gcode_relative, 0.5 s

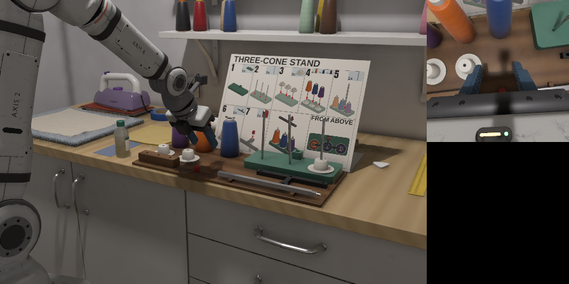R 569 -215 81, 54 -20 -82, -34 -94 1, 54. Camera -450 -511 421, 92 24 -31, 25 -97 -1

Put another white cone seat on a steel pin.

G91 G1 X15.5 Y58.9 Z-8.7 A-0.1 B0.2 C3.8 S53.7
